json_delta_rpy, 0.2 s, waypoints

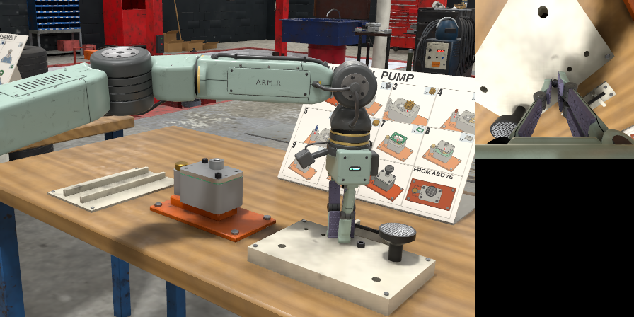R 861 8 44, -1 0 -100, 34 94 -1, 10. Base. Camera 334 -716 420, 40 87 -28, 91 -41 1

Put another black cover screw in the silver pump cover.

{"arm": {"position": {"x": -0.9, "y": 1.8, "z": 24.0}, "rotation": {"roll": 0.0, "pitch": 0.0, "yaw": 1.0}, "grip": 0.00}}
